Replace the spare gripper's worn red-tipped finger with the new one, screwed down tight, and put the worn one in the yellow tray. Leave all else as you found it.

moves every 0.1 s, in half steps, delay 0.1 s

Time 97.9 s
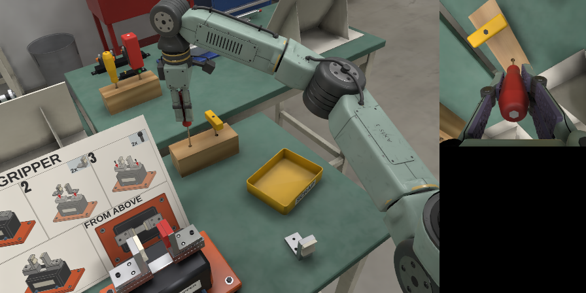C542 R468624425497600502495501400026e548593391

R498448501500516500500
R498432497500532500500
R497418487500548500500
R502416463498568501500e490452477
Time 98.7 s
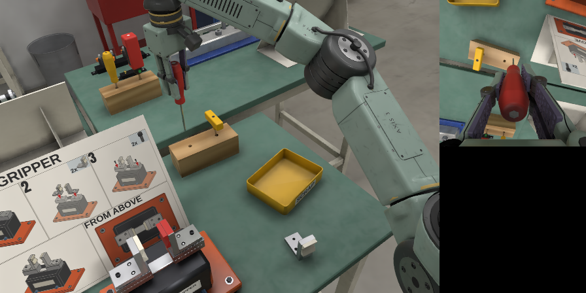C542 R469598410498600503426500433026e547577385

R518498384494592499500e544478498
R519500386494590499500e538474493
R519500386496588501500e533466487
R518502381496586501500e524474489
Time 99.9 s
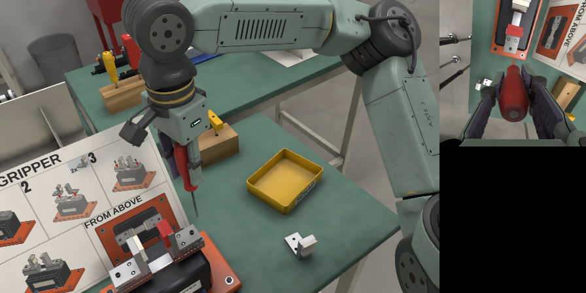C542 R479598345500600501430499571026e559564379

R501500494
hold
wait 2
R493504495500498500500
R487506487
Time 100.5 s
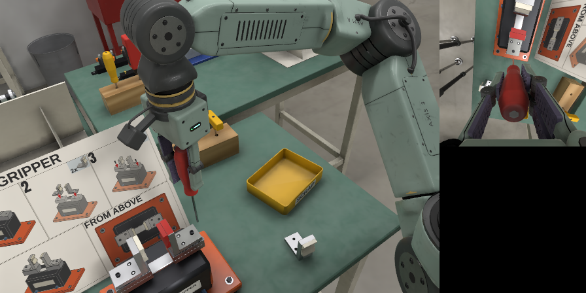C542 R479598344500600500430500572026e558563379

R483508485500496500500
R484508487
R491504492500498500500
hold
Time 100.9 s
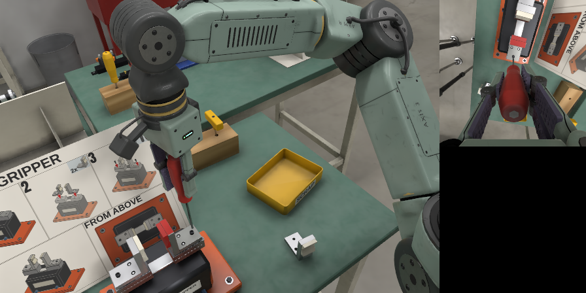C542 R476600341500600500429500570026e555563378

hold
hold
R500506500
R500512500
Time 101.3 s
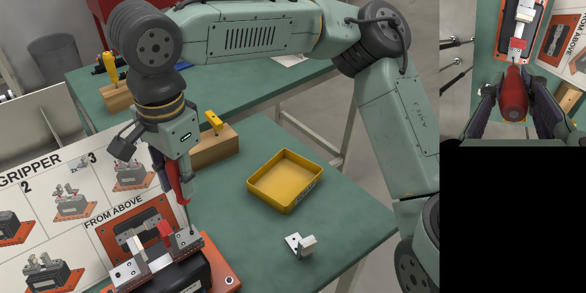C542 R476600341500600500429500570026e554563378

R500516500
R500516500500494500500
R500512500501472502500
R500510500500444500500
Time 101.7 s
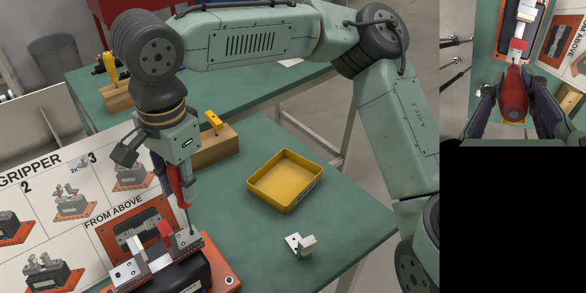C542 R476602341500600500426500567026e554564379

R501512502500418500500
R501512502500400500500e474552525
R500512503500390500500e472554522
R498514501499388498500e469554519
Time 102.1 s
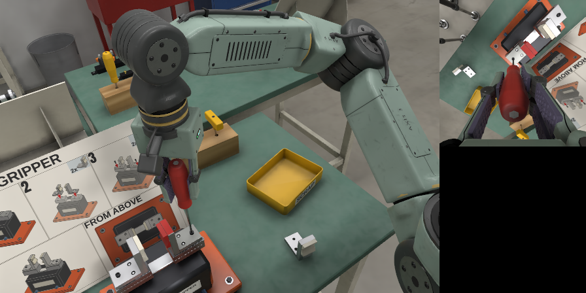C542 R477602341499600501401499511026e550572383

R498514501499390498500e484534512
R498514501499390498500e493520508
R498514501499390498500e499512506
R498514501499392498500e505504503
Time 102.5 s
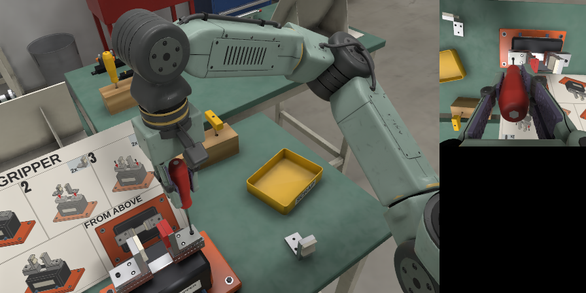C542 R476602341499600501423500436026e546578385

R498514501499388498500e501508504
R498514501499388498500e498510504
R498514501499390498500e504502502
R498514501499392498500e501508504
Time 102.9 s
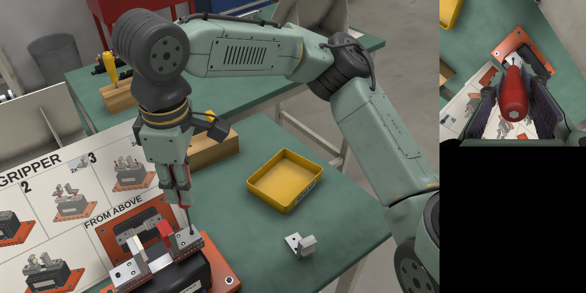C542 R476602341499600501494500400026e546578385

R498514501499390498500e498510504
R498514501499390498500e497508502
R498514501499390498500e498506501
R497514500500390497500e498504501
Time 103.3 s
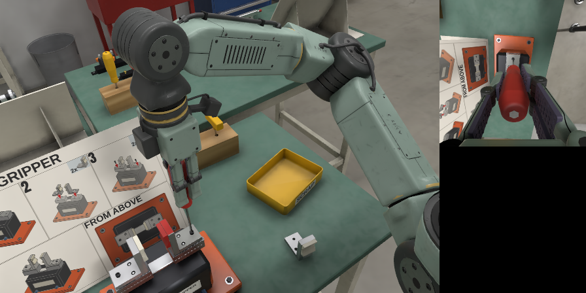C542 R476602341499600500567501426026e546579385

R497514500500388497500e498504501
R500514500499390498500e495512504
R500514500499390498500e498508504
R500514500500388497500e501500502
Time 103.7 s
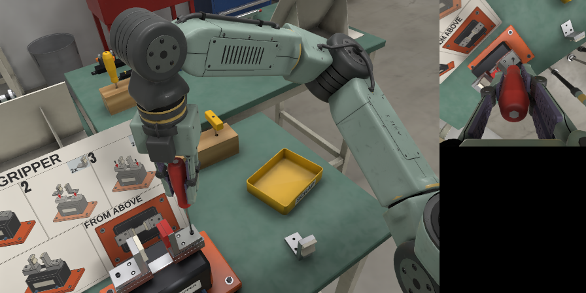C542 R476602341499600500600501497026e546579385

R499514498500390497500e497506502
R500514500500390497500e498506501
R500514500499390498500e497508502
R500514500499390498500e500508503
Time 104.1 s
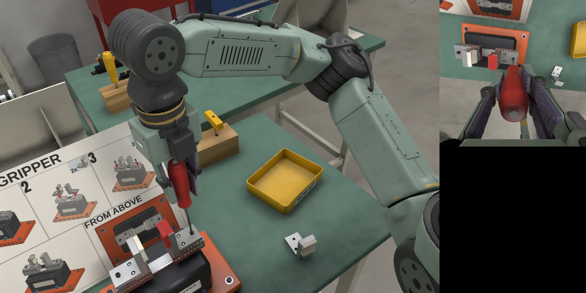C542 R476602341500600500571500570026e545578385

R500514500500388497500e503500500
R500514500500396497500e495512504
R501514502499406498500e486528508
R501510502499428498500e489520506
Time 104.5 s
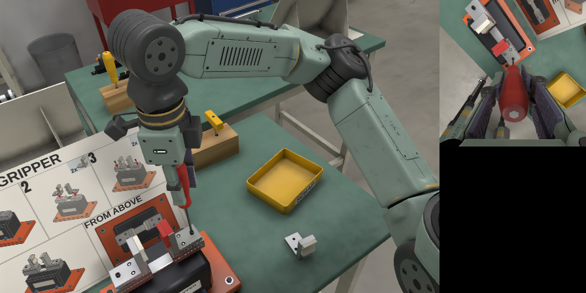C542 R476602341500600501501499600026e545579385

R498498501499458498500e497500500
R500484500500488500500
R500480500500524500500
R500490500500554500500e518468491
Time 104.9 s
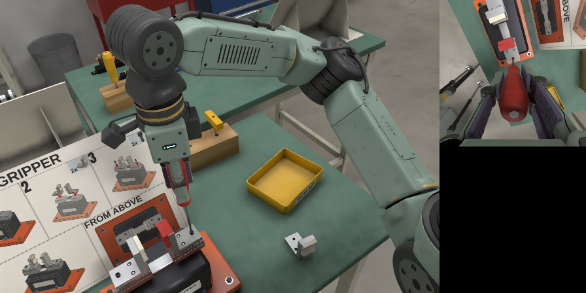C542 R476600341500600500479500598026e543580385

R498500501500582500500e529458488
R501500502500600500500
R501498502500606500500
R501500502500608500500e517474489
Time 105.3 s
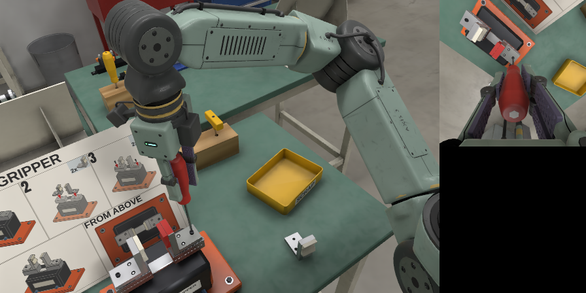C542 R476600341501600500540500592026e548572383

R500500500500608500500e506494498
R498500501500610500500e497506502
R498500501500608500500e502498499
R501500502500610500500e504496499
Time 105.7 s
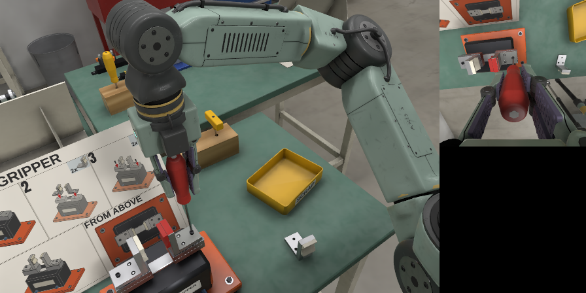C542 R476600341500600499594500534026e550570382

R503500500500608500500e501502502
R501500502500608500500e501502502
R500500500500606500500e500500500
R500500500500608500500e497504502
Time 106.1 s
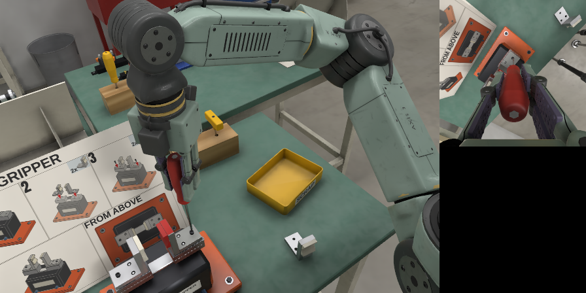C542 R476600341500600499590500457026e551569382

R502500499500610500500e504496499
R502500499500610500500e506494498
R502498499500610500500e500500500
R500500500500606500500e497506502
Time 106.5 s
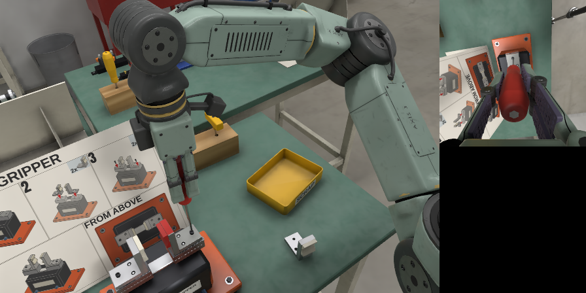C542 R476600341499600500531500405026e552569382

R500500500500608500500e498502501
R500500500500610500500e500500500
R502498499500610500500e498502501
R500500500500608500500e503496498
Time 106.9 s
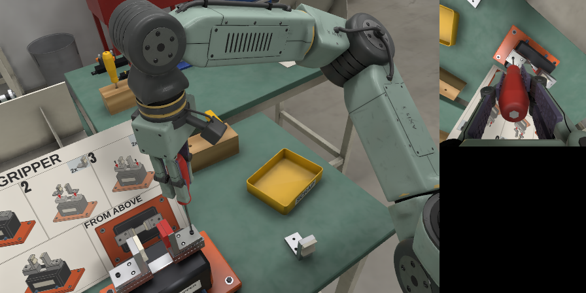C542 R476600341499600500453500412026e551569382

R499500498500610500500e503494498
R499500498498608501500e500500500
R499500498498610501500e500500500
R500500500500608500500e496504501
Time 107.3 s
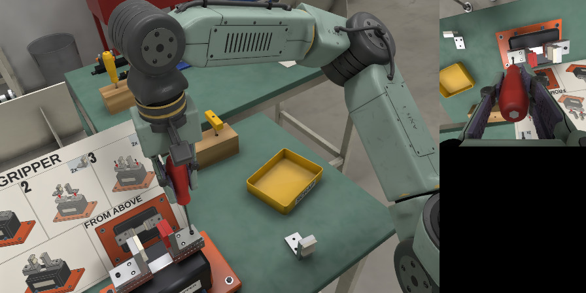C542 R476600341499600500404499473026e551569381

R500498500500610500500
R500500500500608500500e503490495
R502498499500590500500
R499500498500572500500
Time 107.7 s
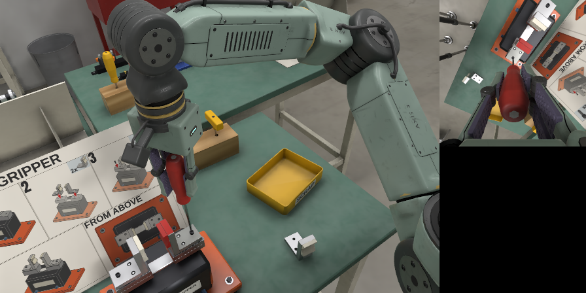C542 R476600341500600500413500549026e552567380

R500500500500540500500
hold
R500500500500502500500
hold
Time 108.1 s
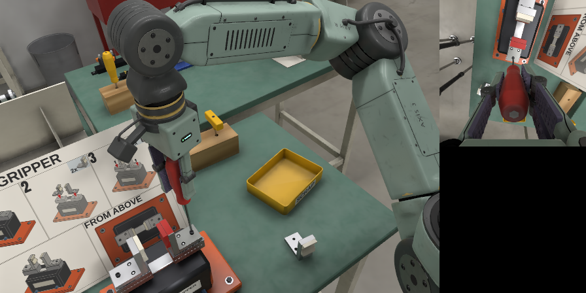C542 R476600341500600500428500569026e554564379

hold
hold
hold
R500504500
R500510500
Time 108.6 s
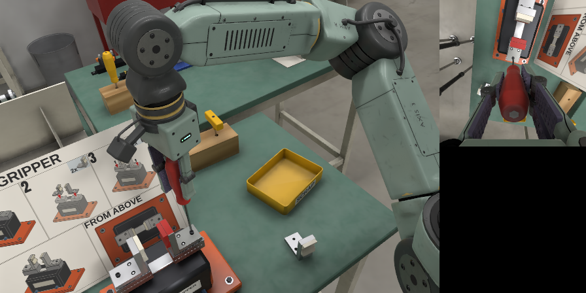C542 R476600341500600501428500570026e554564379

R501514502
R501514502498496501500
R500510500500472500500
R500506500502444499500
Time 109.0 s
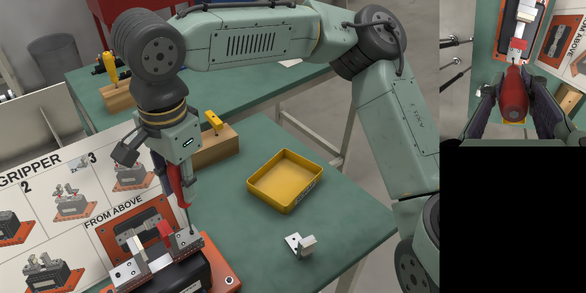C542 R476602341500600500426500567026e554565380

R498506501500418500500
R500506503499400498500
R501506502499392498500
R500506500500388500500e480538513
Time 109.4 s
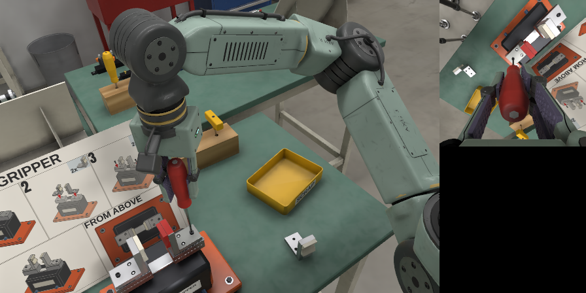C542 R476602341500600501401500510026e549573383

R500506500500392500500e491520507
R500506500499392498500e501508504
R498506501499388498500e504500502
R498506501499388498500e500506503
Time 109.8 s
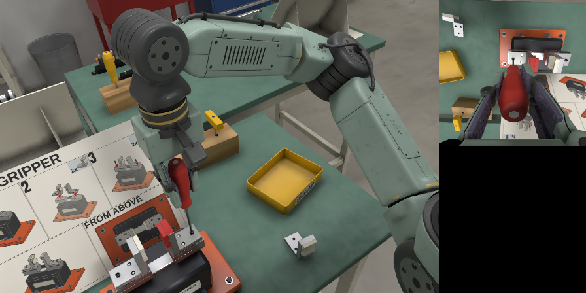C542 R476602341499600501423500436026e546578385

R498506501499390498500e498504501
R500506500499390498500e503500500
R500506500499388498500e498506501
R500506500499388498500e498504501
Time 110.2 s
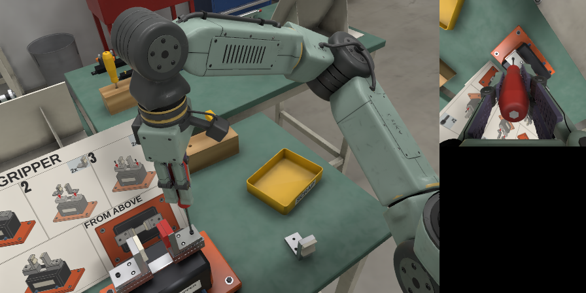C542 R476602341499600500494500400026e546578385

R498506501500390497500e503498500
R500506500500388497500e496504501
R500506500500392497500e498504501
R500506500500388497500e496506501
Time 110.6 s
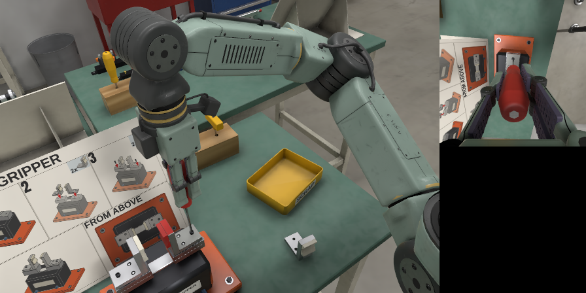C542 R476602341499600500568501426026e546578385

R500506500500388497500e496504501
R500506500500390497500e502496499
R500506500500390497500e497500500
R500506500502390499500e498504501
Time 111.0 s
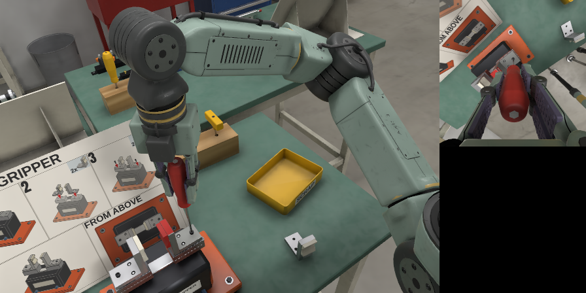C542 R476602341500600499600500498026e546578385

R500506500502388499500e502496499
R500506500500390497500e500500500
R500506500502388499500e498504501
R500506500502390499500e498504501
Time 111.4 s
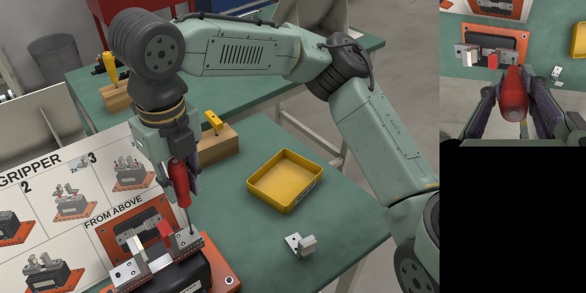C542 R476602341500600500571500571026e545578385

R500506500502388499500e494508502
R500506500500394500500e500500500
R501506502500406500500e498506501
R501504502500426500500
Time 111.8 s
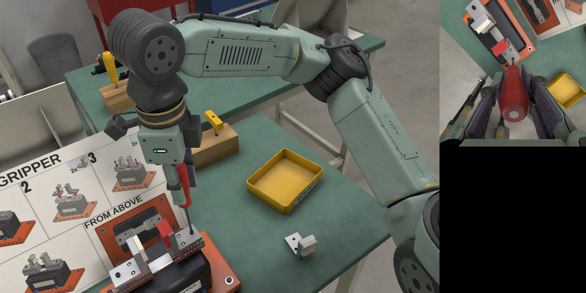C542 R476602341500600500500500600026e545579385

R498494501500456500500
R498482501499490498500e496490495
R500482500502526499500e508474491
R500492500503556500500e519468492
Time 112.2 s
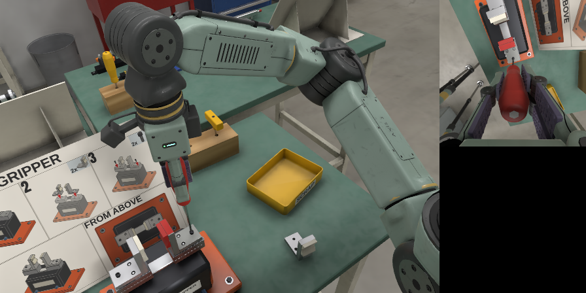C542 R476600341501600500478500597026e543580385

R500500500501580502500e525464490
R500500500498598501500
R500498500498604501500
R498498501500606500500
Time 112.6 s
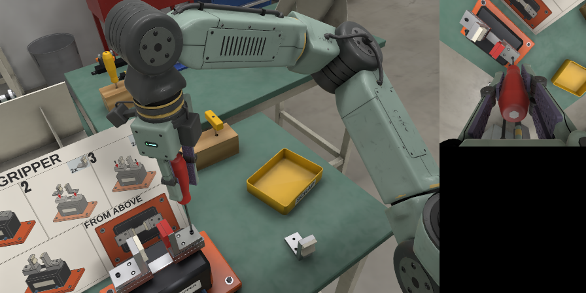C542 R476599341500600500539500592026e548573383

R500500503500608500500e514482492
R501500502500610500500e503500500
R500500500500608500500e497508505
R500500500500608500500e498502501
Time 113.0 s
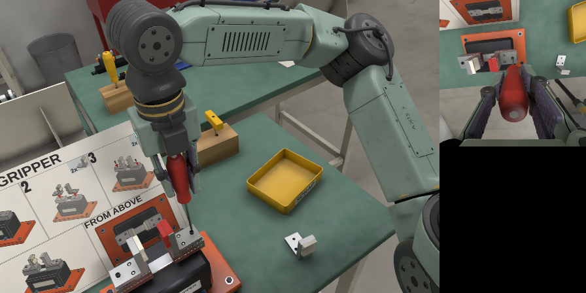C542 R476599341500600500594500535026e551569381

R501500502500608500500e503500500
R501500502500608500500e503498500
R500500500500608500500e504496499
R500500500500610500500e502498499
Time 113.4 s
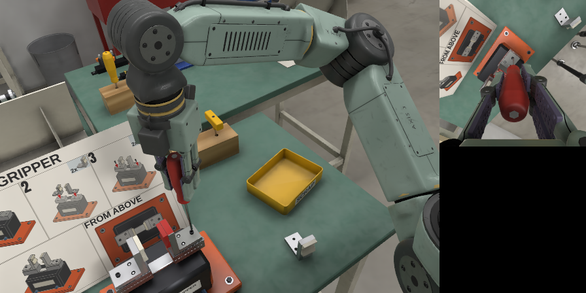C542 R476599341500600500591500458026e551569382

R500500500500608500500e497506502
R500498500500608500500e497506502
R502500499500610500500e500500500
R502500499500608500500e503498500
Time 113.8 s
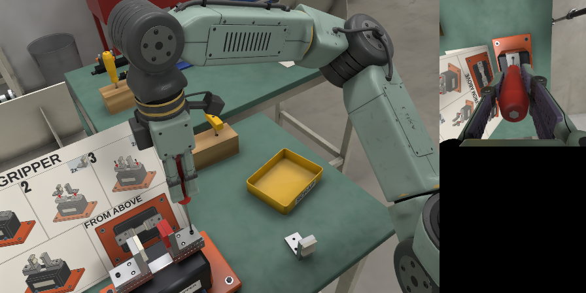C542 R476599341500600500531500405026e551569382

R502500499500606500500e503498500
R500500500500608500500e502498499
R500500500500608500500e502498499
R500498500500608500500e498504501
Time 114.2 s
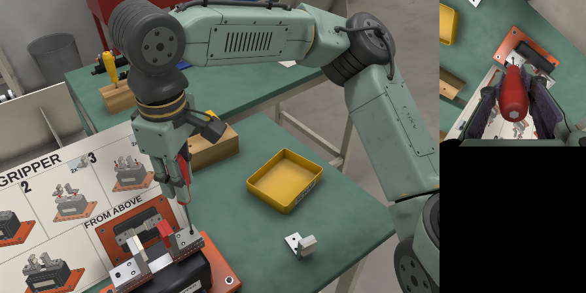C542 R476600341500600500454500411026e551569381

R500498500500608500500e497506502
R500500500500608500500e498502501
R499500498500608500500e500498500
R500500497500606500500e505492496
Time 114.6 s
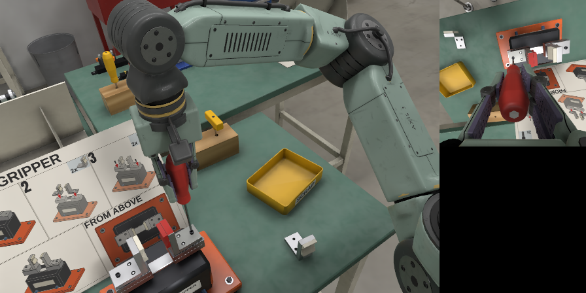C542 R476599341500600500404500472026e551569382

R500500500500608500500e502498499
R500500500500606500500
R499498498500592500500
R499498498500574500500
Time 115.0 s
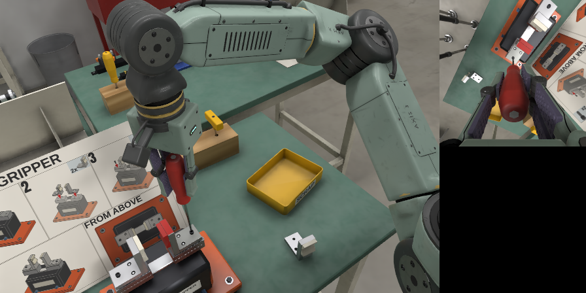C542 R476600341501600500412500548026e552567381

R500500500500540503500
R501500502500514503500
R500500500500502500500
hold
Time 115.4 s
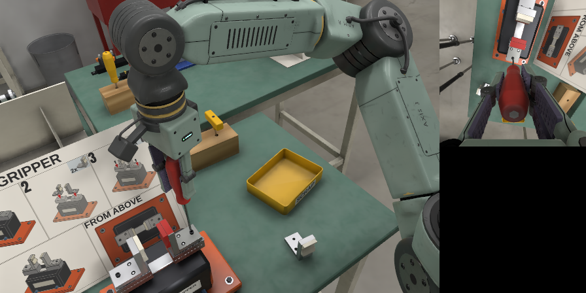C542 R476599341499600500427499569026e555563378

hold
R500504500
R500508500
R500514500
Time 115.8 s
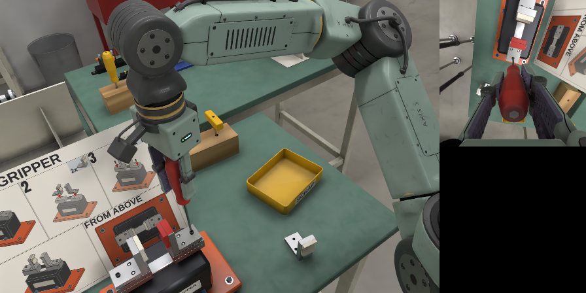C542 R476600341500600500427500569026e555563378

R501516502500496500500
R501510502500472500500
R500506500500444500500
R500506500502418499500
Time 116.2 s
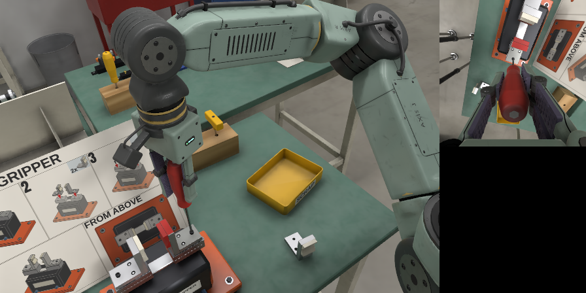C542 R476602341500600500419500558026e554565380

R500506500500402500500
R501506502500392500500
R500506503499392498500e471552518
R498506501499390498500e486526508
